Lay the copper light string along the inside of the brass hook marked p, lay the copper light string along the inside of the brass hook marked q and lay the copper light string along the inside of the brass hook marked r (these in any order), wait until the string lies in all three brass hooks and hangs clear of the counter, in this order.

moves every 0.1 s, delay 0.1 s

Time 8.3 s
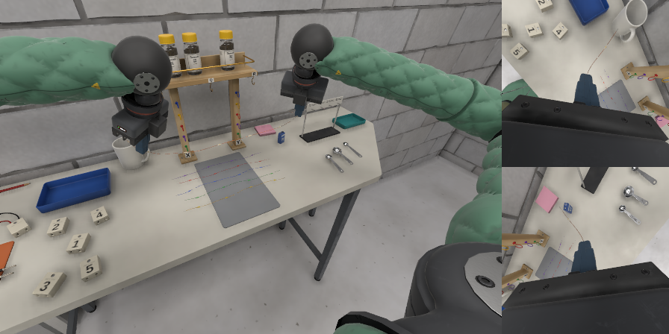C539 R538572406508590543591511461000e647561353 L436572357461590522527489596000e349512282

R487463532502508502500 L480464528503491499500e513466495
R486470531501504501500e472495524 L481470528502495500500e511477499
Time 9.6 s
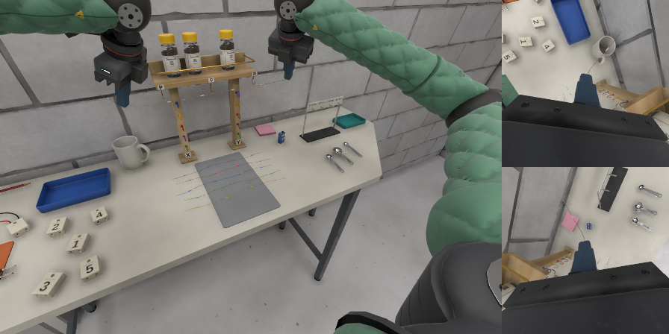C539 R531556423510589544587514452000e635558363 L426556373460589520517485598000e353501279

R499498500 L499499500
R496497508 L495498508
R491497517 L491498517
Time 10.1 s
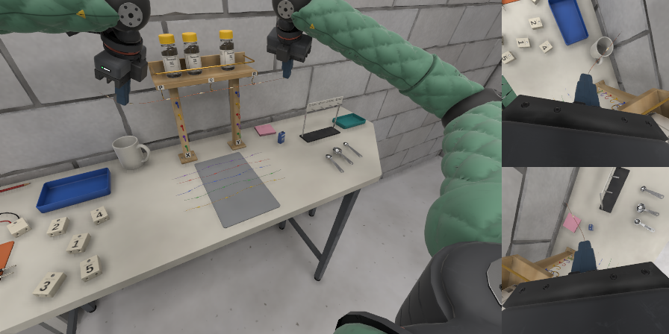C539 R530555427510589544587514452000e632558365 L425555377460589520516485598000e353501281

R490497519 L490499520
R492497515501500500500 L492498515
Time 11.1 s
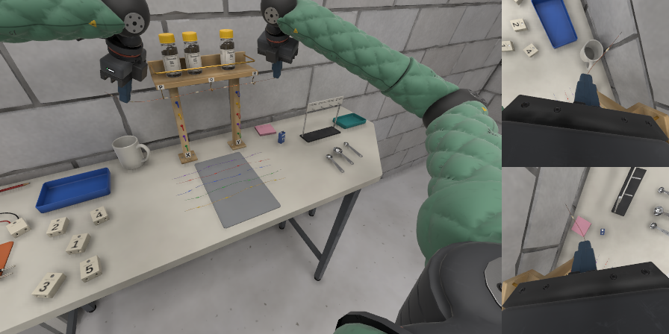C539 R524560438509589544586515452000e626560369 L420560388460589521517485597000e354506284

R497516496492500516500 L502517498507500484500e480528492
R496519496492500517500 L504519499508500483500
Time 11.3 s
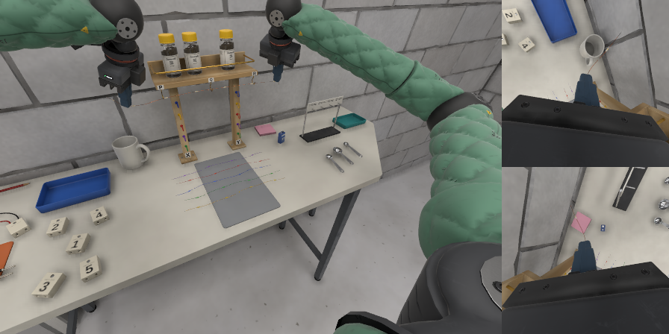C539 R524563438501591541585520451000e629562367 L420563388468591525515479597000e350510282

R495518495492500517500 L506517500509500483500
R495516494492500517500e514508489 L507517501509500482500
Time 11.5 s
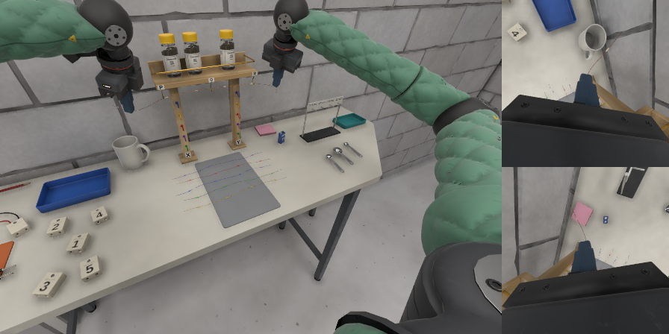C539 R523569437488593534581529449000e634565363 L421568388482593531512471595000e343519278

R493515493491499518500 L508517502509500482500
R491514492492500518500 L510516502508500482500
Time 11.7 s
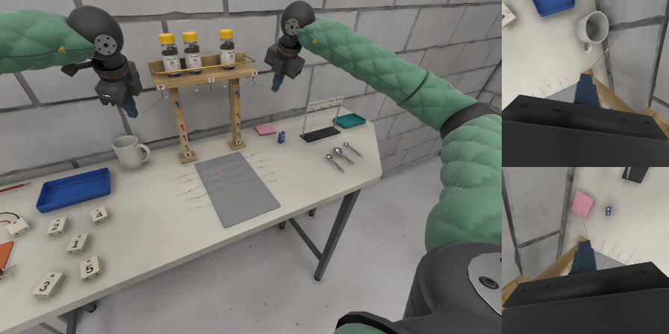C539 R523571436479593530578534448000e636566361 L422571388490593536508465593000e341522276

R489515491492500517500 L512514502508500483500
R488513492492500517500 L512513503509500483500
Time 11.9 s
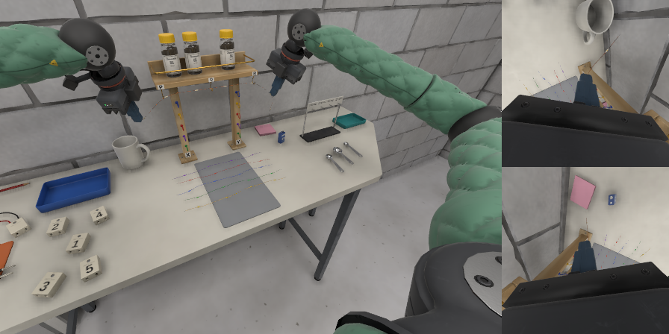C539 R520575435465591523572542445000e641567357 L425575390505591542502458591000e336532273

R489510492492500516500 L512511503508501484500
R490507493494500513500 L509508502507500487500e493528496
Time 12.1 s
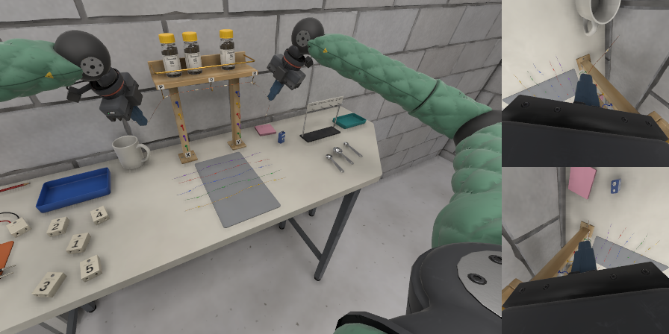C539 R519578434457588519568546443000e642568356 L427578390512588546498454589000e334536272

R494503495497500508500 L506503500504500492500e498515500
L502501499
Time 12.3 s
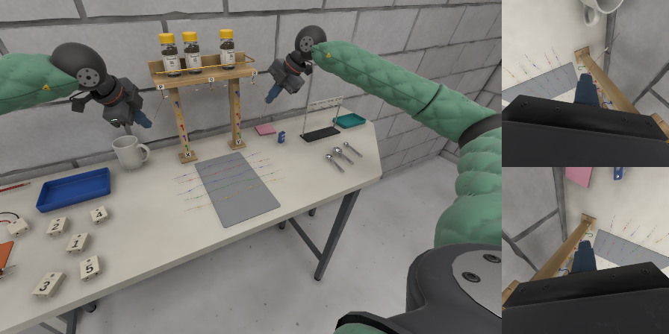C539 R516580432447584515563550440000e645570354 L430580391522583551493449586000e332542270

hold
hold
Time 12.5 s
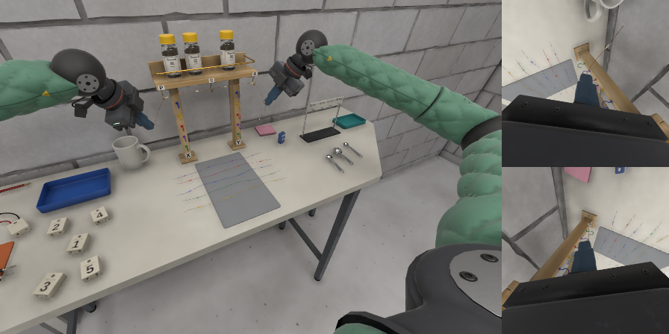C539 R516581432446583514562551440000e645570354 L430581391524583551492449586000e332543269

hold
hold
hold
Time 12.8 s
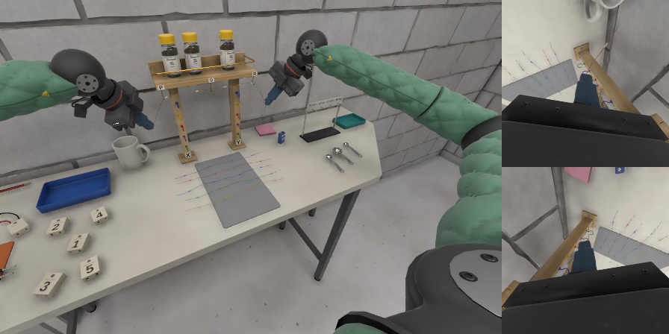C539 R516581432446583514562551440000e645570354 L430581391524583551492449586000e332543269

hold
R500498498500500500522 L500498498500500500522
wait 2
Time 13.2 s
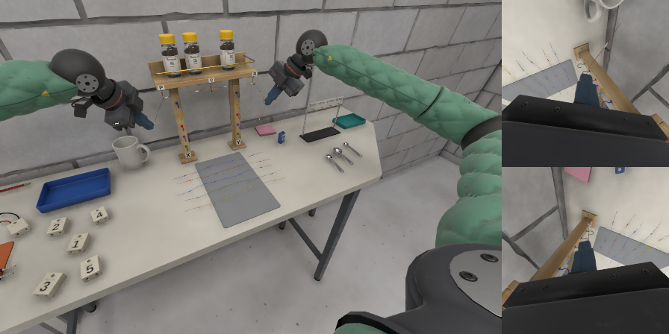C539 R516581432446583514562551440000e645570354 L430581391524583551492449586006e332543269

R499498499
R500497498500499499500 L500498498
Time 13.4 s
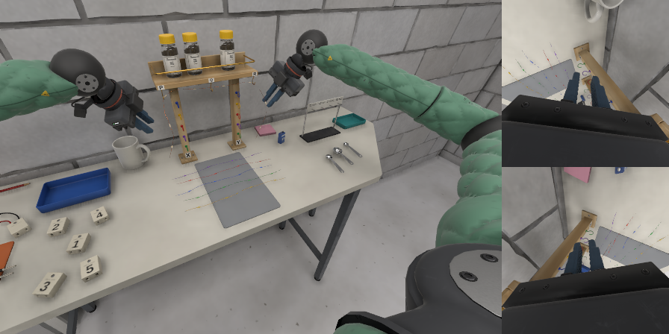C539 R516581432446583514562551440022e645570354 L430581391524583551492449586022e332543269

R507491495501499498500 L498491491499501502500
R515483491502498496510 L496484482499502505510
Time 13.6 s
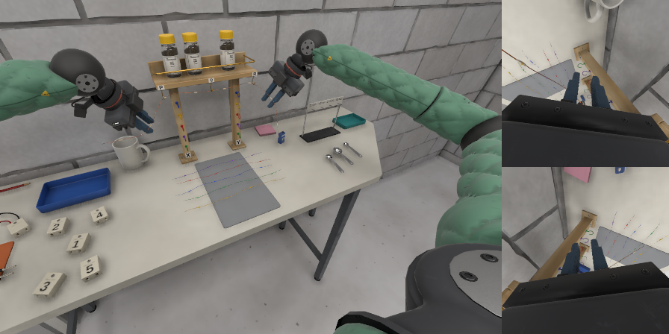C539 R516580432446583514563550441022e645569353 L430580391524583551493449586022e331542269

R520480488505497492500 L495481476497504509500
R521483486508495488507 L497484474495505513507
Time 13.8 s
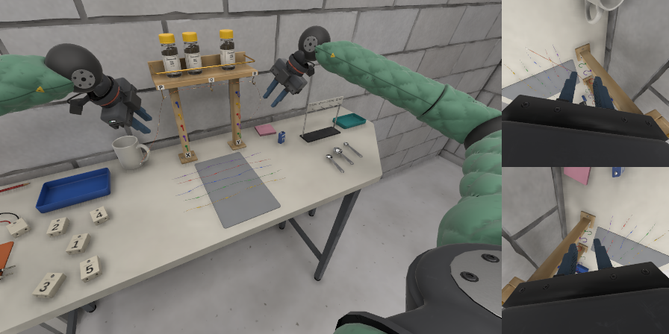C539 R519578431448584514564550442032e646568352 L429578388522584550495450586032e331540267

R521488487509494485500 L497487475494506516500
R519490487509493484506 L498491476493507517506
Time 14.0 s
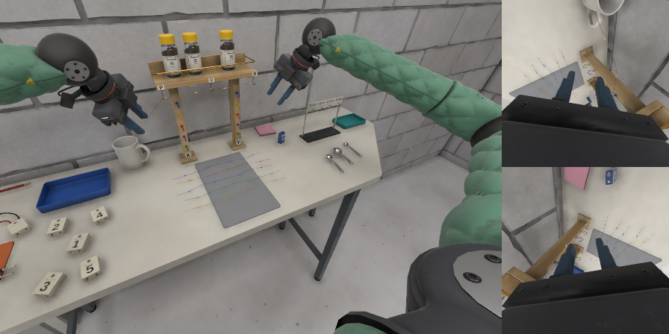C539 R523575429454587517570547446039e648566352 L428575383516587547502452588039e331535267

R518492486509493484500 L498493476493507517500e511473507
R519492484509493485507 L498492474494506517507e511473506
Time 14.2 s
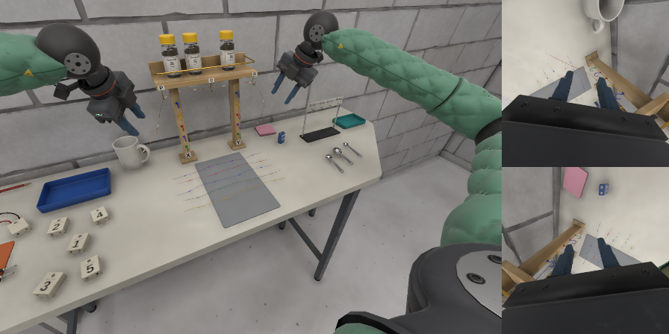C539 R527573426463591521577542453045e648565351 L428573378507590542512457589045e332530268

R522491482509493485500 L498491470494506517500
R524491479510494485509 L500491467493507517509
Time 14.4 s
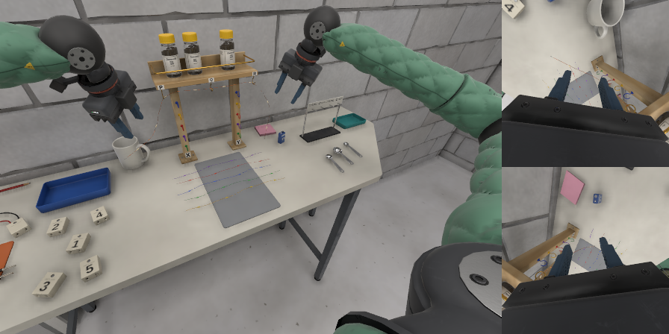C539 R531571423472593525584536460052e650563350 L427571373498592538521463590052e334524267

R528491474509494485500 L501492462493507517500
R531491471508494486505 L503492457494506515505
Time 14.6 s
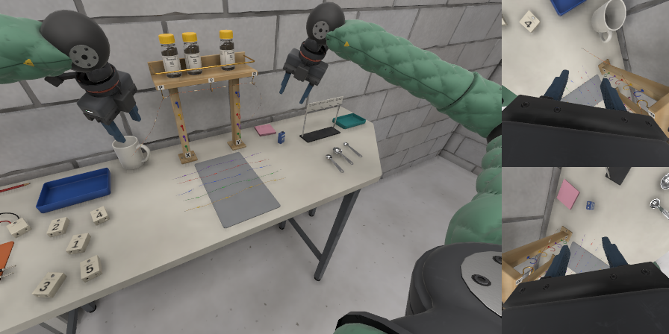C539 R537570418483593532590528467061e654561345 L427570365487593534532472591061e336516267

R529492471506496490500 L504492458496504511500e504483496
R523494475503498494500 L503494464498502506500e501489494
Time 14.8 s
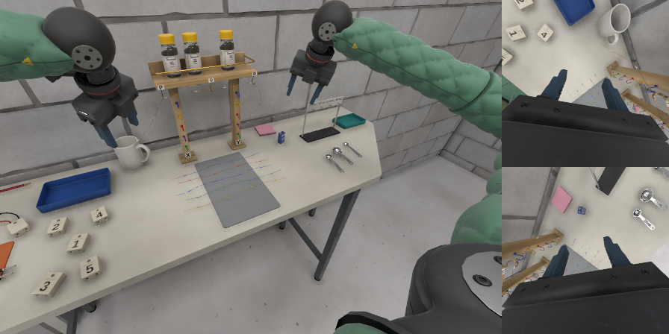C539 R542569414488593535593523471066e656559343 L428569359480593532537477590066e337514267

R513496485501499497500 L502497479e501495498
R504498494 L500499491e502500502
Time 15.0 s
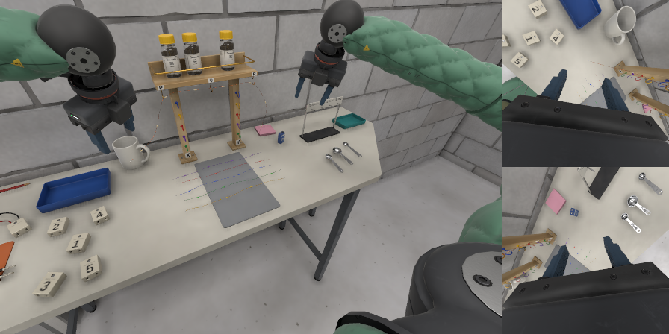C539 R547567409492592538594519473066e660557338 L428567352476592531539480590066e336511265

R499499499 L499500499499500500500
hold
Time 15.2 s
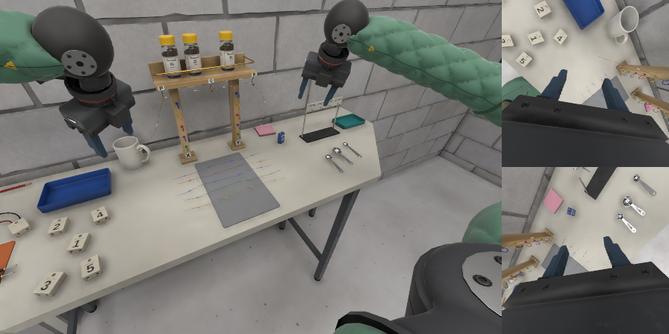C539 R549567408493592538595518474066e661557337 L428567350476592531539481590066e336511265

hold
hold
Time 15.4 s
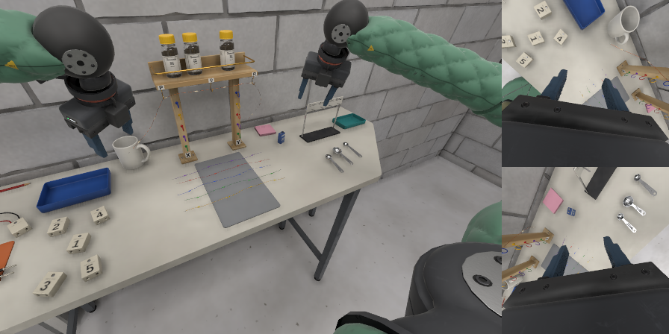C539 R549567408493592538595518474066e661557337 L428568350476592530540481590066e337510264

R500497497 L501497497
R500497497 L501497497
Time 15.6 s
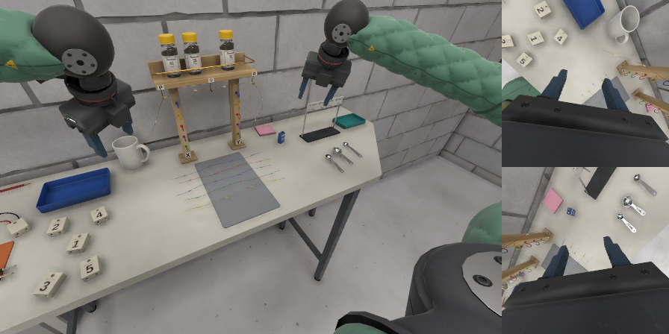C539 R549567408493592538595518474066e661557337 L428567350476592530540481590066e336510264

hold
R500498498
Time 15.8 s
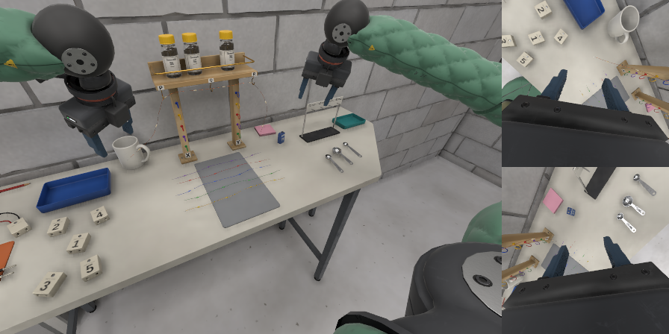C539 R549567407493592538595518474066e661557337 L429567350476592530540481590066e337510264

hold
hold
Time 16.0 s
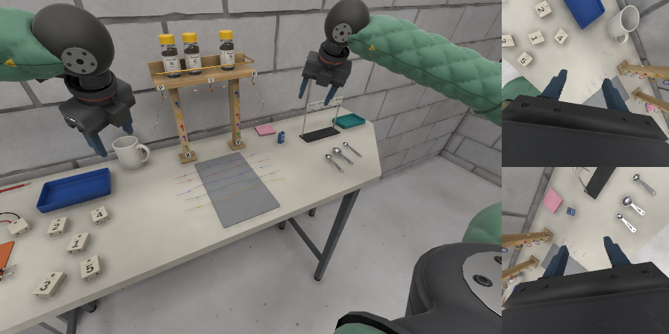C539 R549567407493592538595518474066e661557337 L429567350476592530540481590066e337510264

hold
hold
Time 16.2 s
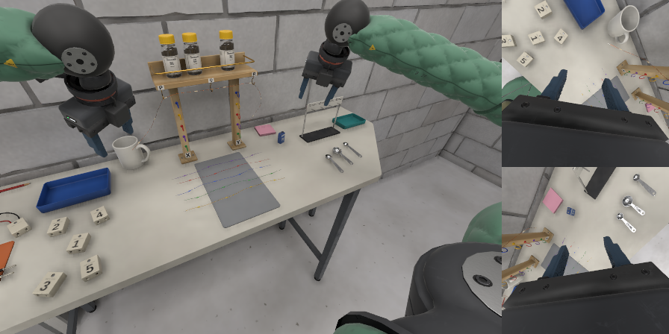C539 R549567407493592538595518474066e661557337 L429567350476592530540481590066e337510264

hold
hold
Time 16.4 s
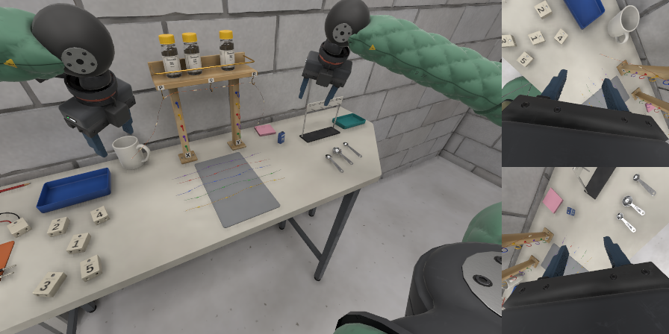C539 R549567407493592538595518474066e661557337 L429567350476592530540481590066e337510264

hold
hold
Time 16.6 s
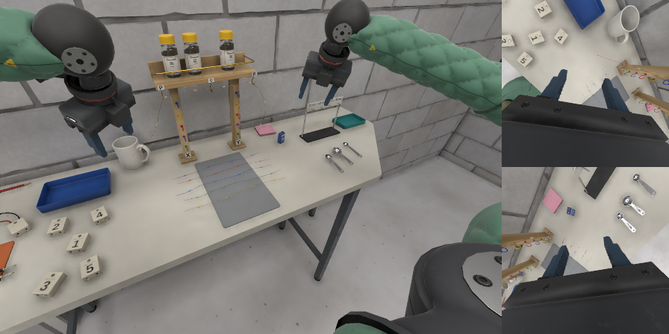C539 R549567407493592538595518474066e661557337 L429567350476592530540481590066e337510264

hold
hold
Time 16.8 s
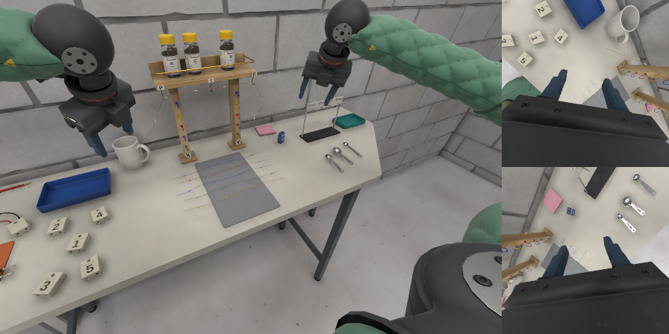C539 R549567407493592538595518474066e661557337 L429567350476592530540481590066e337510264

hold
hold
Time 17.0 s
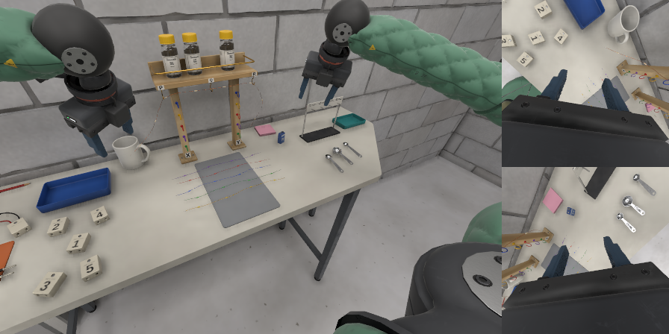C539 R549567407493592538595518474066e661557337 L429567350476592530540481590066e337510264

hold
hold
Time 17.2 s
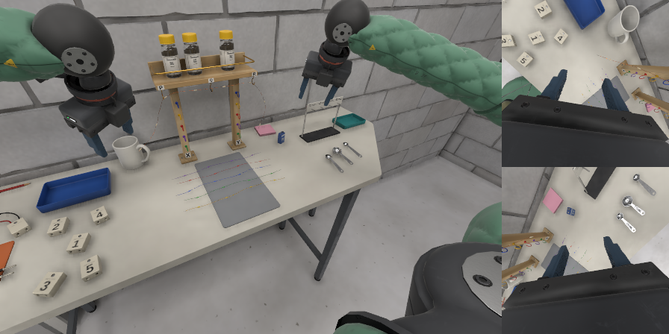C539 R549567407493592538595518474066e661557337 L429567350476592530540481590066e337510264

hold
hold
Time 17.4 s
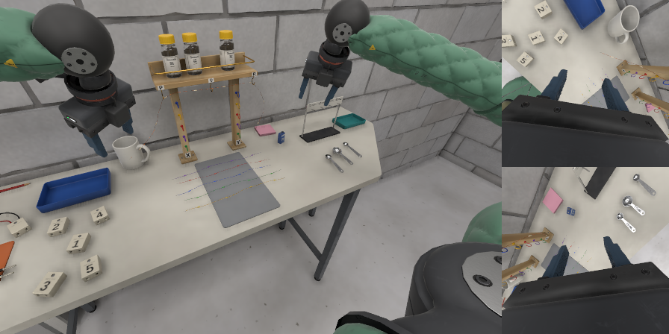C539 R549567407493592538595518474066e661557337 L429567350476592530540481590066e337510264

hold
hold
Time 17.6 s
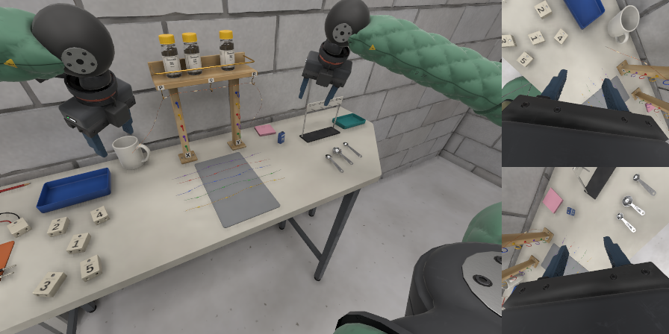C539 R549567407493592538595518474066e661557337 L429567350476592530540481590066e337510264

hold
hold
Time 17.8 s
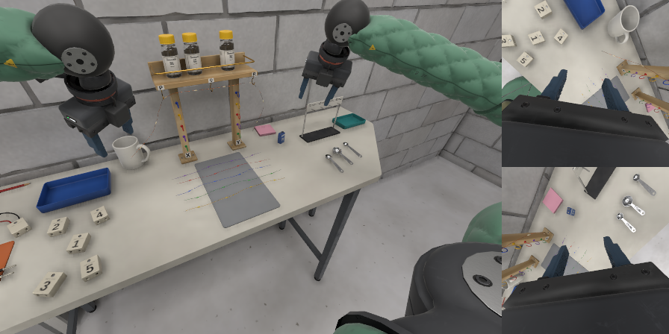C539 R549567407493592538595518474066e661557337 L429567350476592530540481590066e337510264

hold
hold
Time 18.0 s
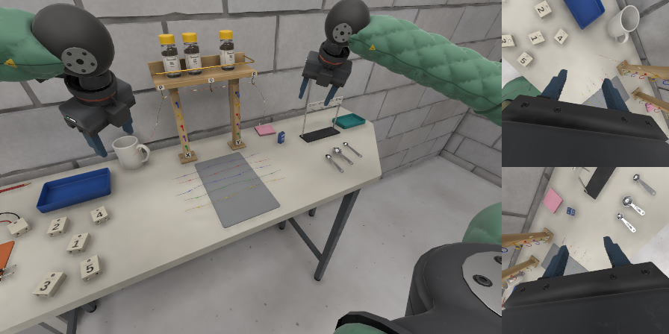C539 R549567407493592538595518474066e661557337 L429567350476592530540481590066e337510264

hold
hold
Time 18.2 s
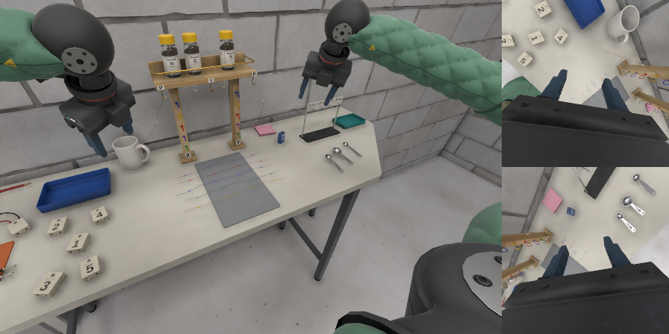C539 R549567407493592538595518474066e661557337 L429567350476592530540481590066e337510264

hold
hold
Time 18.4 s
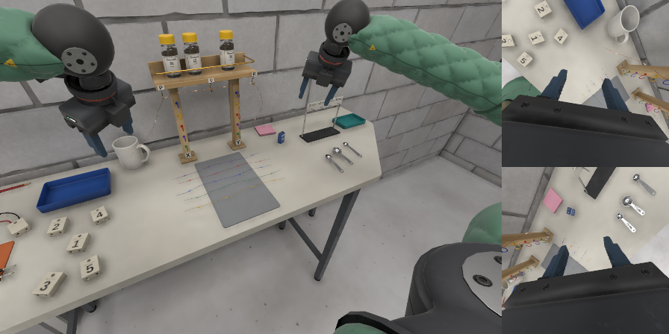C539 R549567407493592538595518474066e661557337 L429567350476592530540481590066e337510264

hold
hold
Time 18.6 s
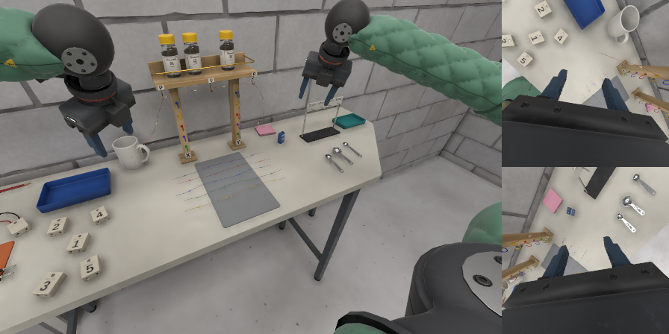C539 R549567407493592538595518474066e661557337 L429567350476592530540481590066e337510264

hold
hold
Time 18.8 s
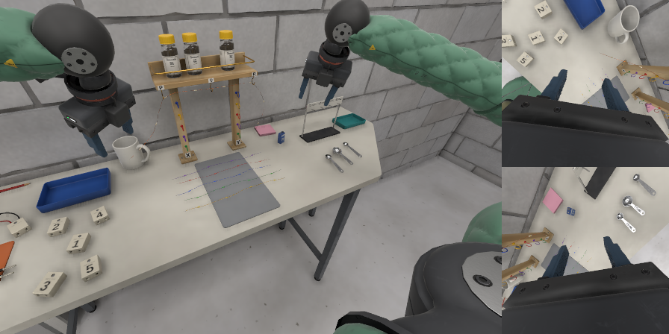C539 R549567407493592538595518474066e661557337 L429567350476592530540481590066e337510264

hold
hold
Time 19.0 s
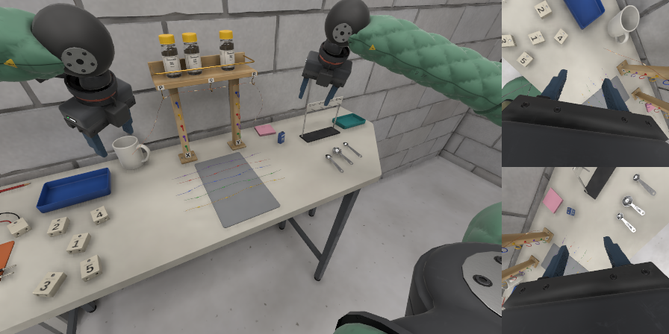C539 R549567407493592538595518474066e661557337 L429567350476592530540481590066e337510264

hold
hold
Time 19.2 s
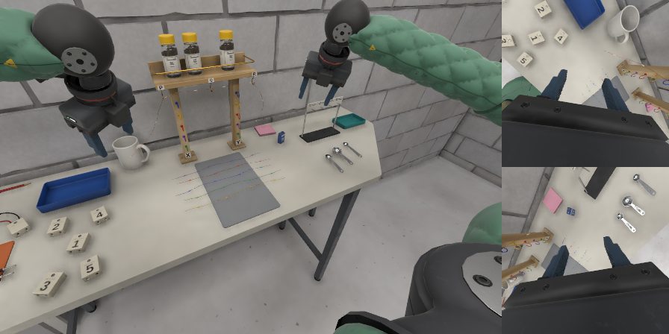C539 R549567407493592538595518474066e661557337 L429567350476592530540481590066e337510264

hold
hold
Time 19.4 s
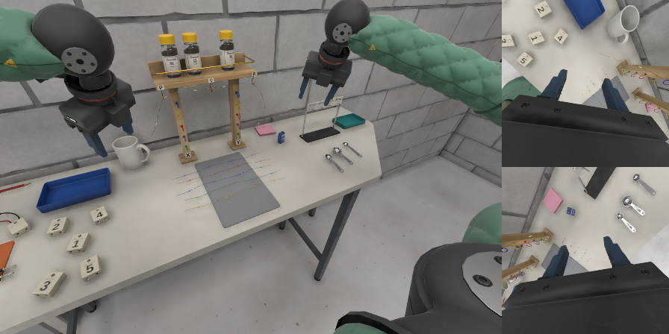C539 R549567407493592538595518474066e661557337 L429567350476592530540481590066e337510264

hold
hold
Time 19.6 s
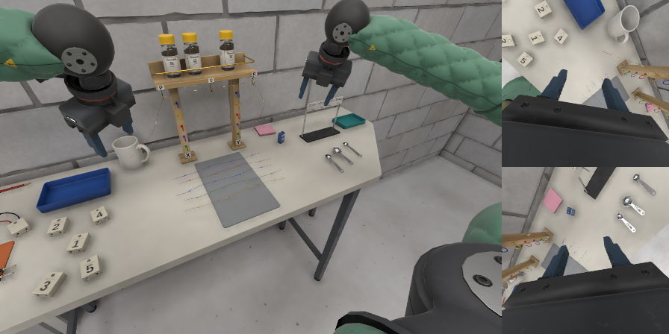C539 R549567407493592538595518474066e661557337 L429567350476592530540481590066e337510264

hold
hold
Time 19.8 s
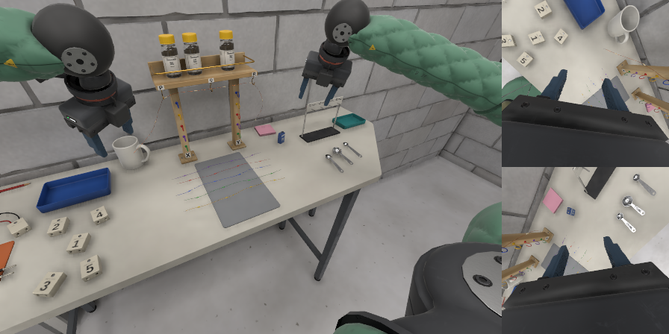C539 R549567407493592538595518474066e661557337 L429567350476592530540481590066e337510264

hold
hold
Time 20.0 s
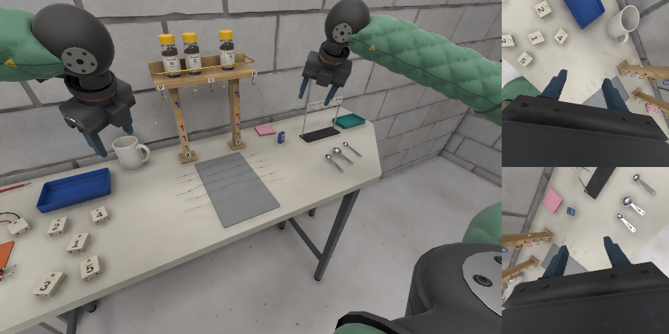C539 R549567407493592538595518474066e661557337 L429567350476592530540481590066e337510264

hold
hold
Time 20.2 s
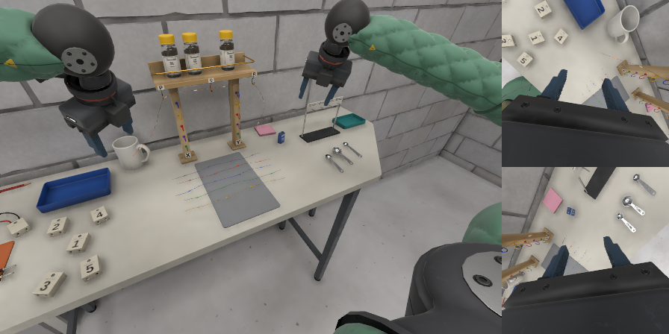C539 R549567407493592538595518474066e661557337 L429567350476592530540481590066e337510264

hold
hold
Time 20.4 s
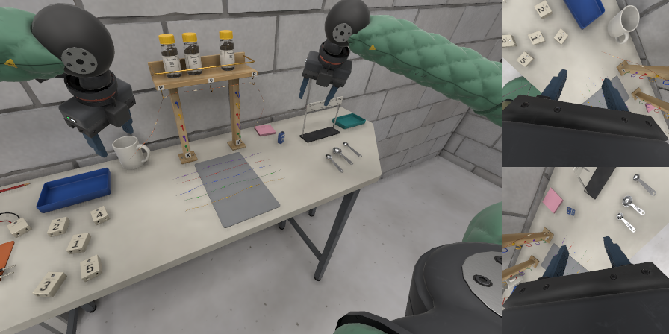C539 R549567407493592538595518474066e661557337 L429567350476592530540481590066e337510264

done
